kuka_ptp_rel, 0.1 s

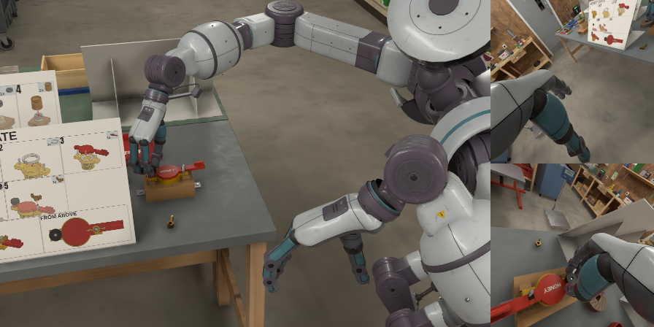R joints 131 43 -96 90 105 -50 -17, 837 -95 84, 1 3 -100, 50 87 3, 18, tips 20 38 153, 34 77 155, 9 77 154. L joints 24 72 56 131 85 -102 26, 480 496 265, 0 0 -100, -100 0 0, 119, tips 21 14 152, 30 -130 154, 6 -130 154. Torso joints 286. Base. Camera 606 1170 925, -1 -83 -55, -100 1 0

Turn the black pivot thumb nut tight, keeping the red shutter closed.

R: PTP_REL {A1 1.53, A2 0.12, A3 -1.91, A4 2.14, A5 -6.43, A6 0.74, A7 11.38}
R: GRIP(3.5)
L: PTP_REL {A1 0.03, A2 0.04, A3 0.01, A4 -0.06, A5 0.04, A6 0.00, A7 -0.02}
